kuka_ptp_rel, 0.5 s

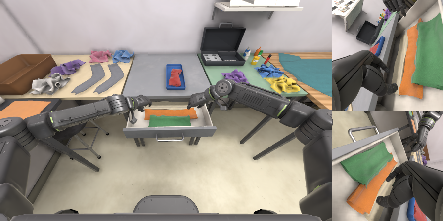R joints 75 48 -85 91 102 -49 -71, 568 -152 792, 38 0 -93, -11 99 -4, 26, tips 12 13 104, 13 66 105, 5 37 62, -9 34 55, -18 33 50. L joints 69 50 -86 109 37 -37 25, 564 108 792, 37 0 -93, -61 75 -25, 18, tips 12 -18 104, 13 -60 105, 5 -36 62, -8 -34 55, -18 -33 50. Torso joints 600. Base. Head 0 49. Camera 132 0 1267, 66 0 -75, 0 -100 0

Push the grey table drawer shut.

R: PTP_REL {A1 0.84, A2 6.57, A3 1.46, A4 5.88, A5 -0.03, A6 1.16, A7 4.59}
R: GRIP(30.6)
R: SET_thumb({thumb_x -0.1, thumb_y -4.0, thumb_z 0.0})
R: SET_index({index_x 0.0, index_y 4.2, index_z 0.0})
L: PTP_REL {A1 -6.82, A2 4.20, A3 3.95, A4 9.81, A5 -15.21, A6 -3.33, A7 7.85}
L: GRIP(10.0)
L: SET_thumb({thumb_x 0.2, thumb_y -1.3, thumb_z 0.0})
L: SET_index({index_x 0.2, index_y 1.2, index_z 0.0})
L: SET_middle({middle_x 0.0, middle_y -1.0, middle_z -0.1})
L: SET_ring({ring_x 0.1, ring_y -0.2, ring_z 1.7})
L: SET_little({little_x -0.3, little_y 0.0, little_z -1.2})
